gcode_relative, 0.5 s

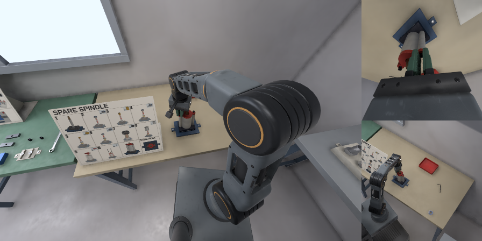R 406 210 155, 0 -1 -100, 19 98 -1, 9. Base. Head 5 54. Camera 12 173 633, 58 5 -81, 9 -100 0

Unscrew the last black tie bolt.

G91 G1 X-0.4 Y-1.6 Z0.7 A0.3 B0.1 C51.4 S0.0
